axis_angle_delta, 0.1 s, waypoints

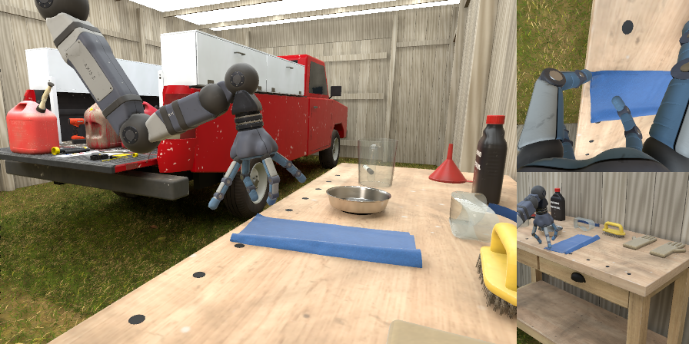R 453 108 154, 18 4 -98, 84 -53 13, 51, tips 0 -33 146, 114 0 129, 0 33 146, -115 0 129. Base. Camera 770 -535 347, -44 88 -19, 89 45 1

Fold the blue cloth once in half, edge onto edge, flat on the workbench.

position: 2.2 -0.3 0.3; rotation: -0.21 0.28 0.94 11.2; gripper: 7.4; thumb: 0.0 -1.2 0.0; index: 0.0 0.0 0.1; middle: 0.0 1.3 0.0; ring: 0.0 0.0 0.0
base: 0.0 0.0 0.0
